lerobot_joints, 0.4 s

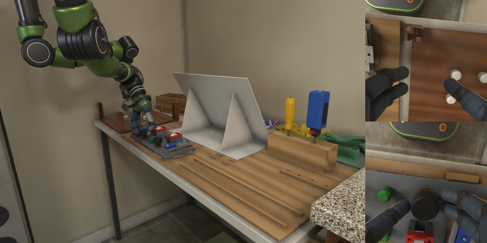R joints -49 13 63 -31 -100 -53, 386 49 58, 0 1 -100, -23 97 1, 38, tips 0 -28 145, 12 27 147, -12 27 147. L joints -1 -6 103 -40 -97 -94, 425 284 166, 0 0 -100, 0 100 0, 44, tips 0 31 146, 12 -30 146, -12 -30 147. Torso joints 837. Base. Camera -18 -831 366, 54 80 -28, 82 -57 -5
{"right_j1.pos": -49.2, "right_j2.pos": 12.9, "right_j3.pos": 63.2, "right_j4.pos": -31.5, "right_j5.pos": -100.1, "right_j6.pos": -53.0, "right_grip.pos": 30, "right_thumb_x.pos": 0.0, "right_thumb_y.pos": -28.2, "right_thumb_z.pos": 145.4, "right_index_x.pos": 11.5, "right_index_y.pos": 27.1, "right_index_z.pos": 146.8, "right_middle_x.pos": -11.5, "right_middle_y.pos": 27.4, "right_middle_z.pos": 146.7, "left_j1.pos": -1.3, "left_j2.pos": -5.8, "left_j3.pos": 103.5, "left_j4.pos": -40.1, "left_j5.pos": -96.8, "left_j6.pos": -93.7, "left_grip.pos": 35, "left_thumb_x.pos": 0.0, "left_thumb_y.pos": 31.2, "left_thumb_z.pos": 145.5, "left_index_x.pos": 11.5, "left_index_y.pos": -29.6, "left_index_z.pos": 146.3, "left_middle_x.pos": -11.5, "left_middle_y.pos": -29.8, "left_middle_z.pos": 146.8, "t1.pos": 837.2, "forward.pos": 0.0, "left.pos": 0.0, "turn_left.pos": 0.0}

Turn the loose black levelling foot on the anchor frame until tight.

{"right_j1.pos": -50.7, "right_j2.pos": 1.8, "right_j3.pos": 77.1, "right_j4.pos": -40.5, "right_j5.pos": -69.6, "right_j6.pos": -97.1, "right_grip.pos": 30, "right_thumb_x.pos": 0.0, "right_thumb_y.pos": -27.5, "right_thumb_z.pos": 145.3, "right_index_x.pos": 11.5, "right_index_y.pos": 26.8, "right_index_z.pos": 146.7, "right_middle_x.pos": -11.5, "right_middle_y.pos": 27.1, "right_middle_z.pos": 146.6, "left_j1.pos": -1.3, "left_j2.pos": -5.8, "left_j3.pos": 103.4, "left_j4.pos": -40.1, "left_j5.pos": -96.8, "left_j6.pos": -93.7, "left_grip.pos": 35, "left_thumb_x.pos": 0.0, "left_thumb_y.pos": 32.1, "left_thumb_z.pos": 145.5, "left_index_x.pos": 11.5, "left_index_y.pos": -29.4, "left_index_z.pos": 146.2, "left_middle_x.pos": -11.5, "left_middle_y.pos": -29.9, "left_middle_z.pos": 146.8, "t1.pos": 837.2, "forward.pos": 0.0, "left.pos": -0.1, "turn_left.pos": 0.0}
